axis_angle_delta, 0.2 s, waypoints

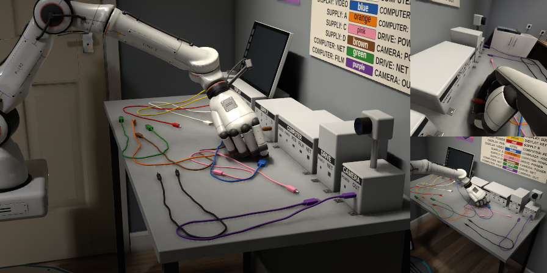R 756 -251 801, 42 0 -91, -3 -100 -1, 8, tips 25 46 155, 25 88 157, 9 62 102, -14 58 93, -30 55 84. Base. Camera 263 -1632 1327, 23 92 -31, 97 -24 -1

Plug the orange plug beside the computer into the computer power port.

rotation: -0.66 0.23 -0.71 0.1; gripper: 0.8; thumb: 0.0 0.0 0.0; index: 0.0 0.0 0.0; middle: 0.0 0.0 0.3; ring: 0.0 -0.1 0.0; little: 0.0 0.0 0.0
base: 0.0 0.0 0.0
